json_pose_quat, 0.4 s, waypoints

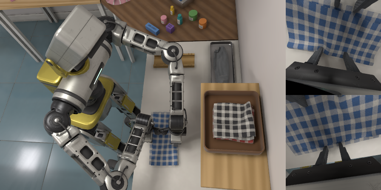R 287 -63 14, -2 0 -100, 27 -96 0, 35. L 409 -31 14, -8 -2 -100, -27 96 0, 66. Base. Camera 592 -376 1222, -30 38 -88, 92 34 -17
{"right": {"position": [0.287, -0.063, 0.014], "rotation": [0.001, 0.990, 0.138, -0.009], "gripper": 0.035}, "left": {"position": [0.409, -0.031, 0.014], "rotation": [0.040, 0.138, -0.990, 0.007], "gripper": 0.066}, "base": [0.000, 0.000, 0.000]}

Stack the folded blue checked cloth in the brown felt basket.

{"right": {"position": [0.287, -0.063, 0.011], "rotation": [0.000, 0.990, 0.138, -0.011], "gripper": 0.031}, "left": {"position": [0.409, -0.031, 0.010], "rotation": [0.044, 0.138, -0.989, 0.006], "gripper": 0.061}}
